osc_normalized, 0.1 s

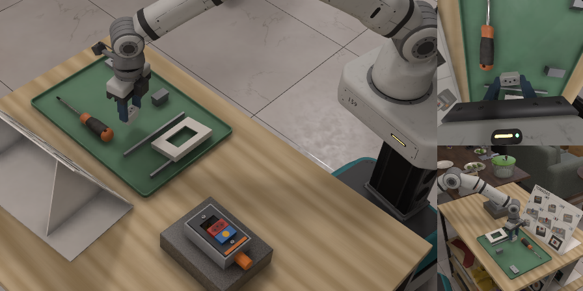R 656 -313 71, 0 0 -100, -93 -37 0, 42. Camera 1292 722 1320, -44 -49 -75, -79 61 6

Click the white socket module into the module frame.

[0.011, 0.075, 0.069, -0.001, -0.002, -0.181, 0.42]
